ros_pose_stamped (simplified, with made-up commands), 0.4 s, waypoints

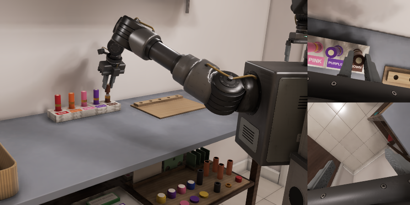R 572 -311 263, 0 0 -100, 0 100 0, 110. L 653 571 111, 32 18 -93, 47 -88 -1, 23. Base. Camera -761 623 460, 94 -18 -29, -17 -98 5
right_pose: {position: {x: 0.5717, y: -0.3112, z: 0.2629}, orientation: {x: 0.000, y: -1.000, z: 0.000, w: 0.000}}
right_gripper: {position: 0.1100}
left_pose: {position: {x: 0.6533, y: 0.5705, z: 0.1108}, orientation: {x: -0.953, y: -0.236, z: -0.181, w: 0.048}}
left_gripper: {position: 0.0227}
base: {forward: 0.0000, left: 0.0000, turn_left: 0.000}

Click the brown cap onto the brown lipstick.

right_pose: {position: {x: 0.5717, y: -0.3115, z: 0.2629}, orientation: {x: 0.000, y: -1.000, z: 0.000, w: 0.000}}
left_pose: {position: {x: 0.6528, y: 0.5689, z: 0.1011}, orientation: {x: -0.946, y: -0.236, z: -0.216, w: 0.052}}
left_gripper: {position: 0.0004}
